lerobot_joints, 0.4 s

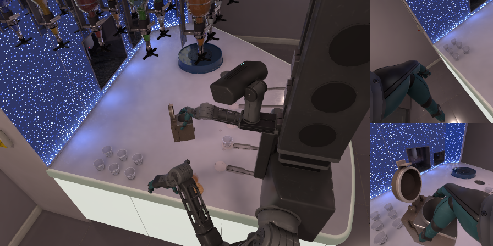R joints 0 40 2 121 9 -78 95, 547 -410 401, 55 24 -80, 40 -92 0, 90, tips 14 -8 124, 20 98 125, 3 96 126, -13 97 121. L joints 23 2 -39 111 -7 -99 37, 502 8 370, 0 0 -100, -100 0 0, 96, tips 15 12 123, 21 -106 124, 4 -106 125, -13 -107 122. Torso joints 696. Base. Camera 150 554 1453, 25 -65 -72, -96 -28 -8
{"right_j1.pos": 0.0, "right_j2.pos": 39.7, "right_j3.pos": 2.0, "right_j4.pos": 121.1, "right_j5.pos": 8.9, "right_j6.pos": -78.0, "right_j7.pos": 94.5, "right_grip.pos": 94, "right_thumb_x.pos": 14.4, "right_thumb_y.pos": -7.7, "right_thumb_z.pos": 123.7, "right_index_x.pos": 20.2, "right_index_y.pos": 97.7, "right_index_z.pos": 124.9, "right_middle_x.pos": 3.3, "right_middle_y.pos": 96.4, "right_middle_z.pos": 125.5, "right_ring_x.pos": -13.1, "right_ring_y.pos": 97.1, "right_ring_z.pos": 121.5, "left_j1.pos": 23.1, "left_j2.pos": 1.6, "left_j3.pos": -38.8, "left_j4.pos": 110.6, "left_j5.pos": -7.4, "left_j6.pos": -98.6, "left_j7.pos": 37.0, "left_grip.pos": 100, "left_thumb_x.pos": 15.0, "left_thumb_y.pos": 12.0, "left_thumb_z.pos": 123.1, "left_index_x.pos": 21.1, "left_index_y.pos": -105.6, "left_index_z.pos": 124.2, "left_middle_x.pos": 4.0, "left_middle_y.pos": -106.2, "left_middle_z.pos": 125.3, "left_ring_x.pos": -12.6, "left_ring_y.pos": -106.9, "left_ring_z.pos": 121.5, "t1.pos": 696.5, "forward.pos": 0.0, "left.pos": 0.0, "turn_left.pos": 0.0}

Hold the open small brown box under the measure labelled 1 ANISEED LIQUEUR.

{"right_j1.pos": -9.3, "right_j2.pos": 47.0, "right_j3.pos": 24.7, "right_j4.pos": 128.3, "right_j5.pos": 33.5, "right_j6.pos": -78.0, "right_j7.pos": 79.1, "right_grip.pos": 78, "right_thumb_x.pos": 15.3, "right_thumb_y.pos": 38.0, "right_thumb_z.pos": 124.7, "right_index_x.pos": 20.2, "right_index_y.pos": 70.7, "right_index_z.pos": 125.6, "right_middle_x.pos": 4.5, "right_middle_y.pos": 69.0, "right_middle_z.pos": 121.5, "right_ring_x.pos": -13.4, "right_ring_y.pos": 93.4, "right_ring_z.pos": 122.1, "left_j1.pos": 23.1, "left_j2.pos": 1.6, "left_j3.pos": -38.8, "left_j4.pos": 110.5, "left_j5.pos": -7.5, "left_j6.pos": -98.6, "left_j7.pos": 37.1, "left_grip.pos": 100, "left_thumb_x.pos": 15.0, "left_thumb_y.pos": 12.0, "left_thumb_z.pos": 123.1, "left_index_x.pos": 21.1, "left_index_y.pos": -105.6, "left_index_z.pos": 124.2, "left_middle_x.pos": 4.0, "left_middle_y.pos": -106.2, "left_middle_z.pos": 125.3, "left_ring_x.pos": -12.6, "left_ring_y.pos": -106.9, "left_ring_z.pos": 121.5, "t1.pos": 696.2, "forward.pos": 0.0, "left.pos": 0.0, "turn_left.pos": 0.0}
